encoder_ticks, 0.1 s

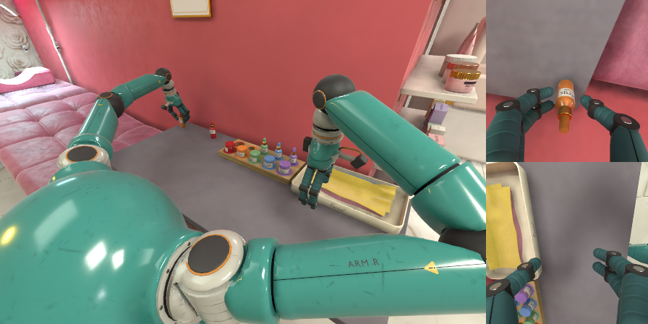R joints 130 93 -58 122 115 -106 -116, 426 -261 143, 9 -1 -100, -100 0 -9, 79, tips 0 -49 146, 12 47 146, -12 47 147. L joints 121 84 -80 48 -82 81 92, 660 565 47, 26 5 -96, -18 98 0, 40, tips 0 29 146, 12 -28 147, -12 -28 147. Torso joints 252. Base. Camera -10 -379 503, 65 52 -55, 61 -79 -2
3527,3104,1386,3431,3355,844,729,79,0,-49,146,12,47,146,-12,47,147,3428,3006,1136,2590,1112,2975,3092,40,0,29,146,12,-28,147,-12,-28,147,252,0,0,2048

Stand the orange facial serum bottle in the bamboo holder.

3527,3104,1386,3431,3355,844,729,79,0,-48,146,12,48,146,-12,47,147,3428,3006,1136,2590,1112,2975,3092,29,0,22,146,12,-24,147,-12,-23,147,252,0,0,2048
